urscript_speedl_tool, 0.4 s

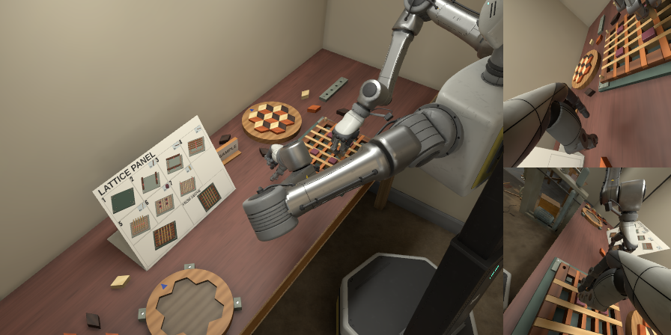R 299 1075 1127, -9 100 4, -78 -4 -63, 0, tips 17 43 134, 25 53 135, 7 61 135, -11 46 62. L 52 1079 1035, -34 94 4, 3 5 -100, 21, tips 14 -25 134, 17 -77 136, 7 -47 80, -11 -43 71. Base. Camera 1966, -1 71 70, 100 2 0

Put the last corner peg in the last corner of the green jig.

speedl(in_tool([0.123, 0.129, 0.019, -0.04, 0.02, -0.46]), a=5) # right
rq_move(255) # right
set_thumb([0.000, 0.000, 0.000]) # right
set_index([0.000, 0.000, 0.000]) # right
set_middle([0.000, 0.000, 0.000]) # right
set_ring([0.000, 0.000, 0.000]) # right
speedl(in_tool([-0.001, 0.001, 0.001, 0.00, 0.00, 0.00]), a=5) # left
rq_move(204) # left
set_thumb([0.000, 0.000, 0.000]) # left
set_index([0.000, 0.000, 0.000]) # left
set_middle([0.000, 0.000, 0.000]) # left
set_ring([0.000, 0.000, 0.000]) # left
set_base([0.000, 0.000, 0.000])
